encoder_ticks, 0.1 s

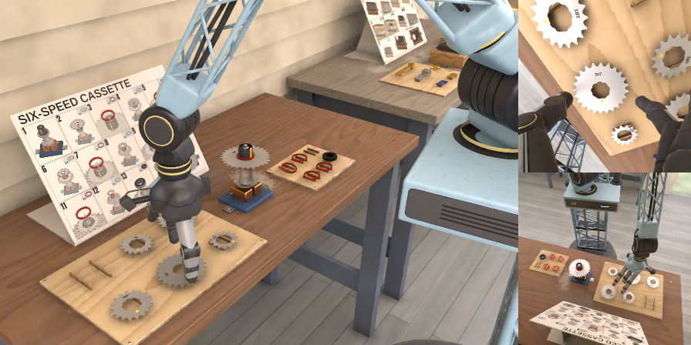R joints -52 42 -20 113 29 30 49, 550 352 46, 0 1 -100, 78 -62 -1, 100, tips 0 -63 176, 30 124 157, 0 61 178, -30 124 157. Torso joints 549. Camera 19 995 693, 42 -76 -50, -87 -49 0
1459,2528,1815,3332,2379,2388,2606,100,0,-63,176,30,124,157,0,61,178,-30,124,157,549

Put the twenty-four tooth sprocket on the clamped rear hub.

1455,2534,1816,3324,2380,2390,2612,101,0,-63,176,30,124,157,0,61,178,-30,124,157,549
